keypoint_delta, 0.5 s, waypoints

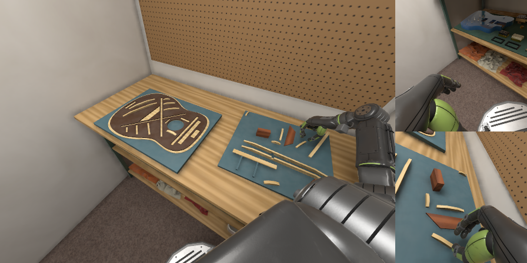R 507 509 462, 1 100 0, -49 0 87, 15, tips 15 32 124, 24 61 125, 6 63 125, -10 41 65, -22 39 58. L -255 660 -76, 37 92 11, 59 -14 -80, 96, tips 15 12 123, 21 -106 124, 4 -106 125, -13 -107 122, -28 -104 102. Base. Head -29 46. Camera 1433, 0 72 70, 100 0 0

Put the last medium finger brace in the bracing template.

R494532496502500496498500504t500498501i500503500m500500500r500499501l501500500 L499500500t500500500 B500500500 E501500
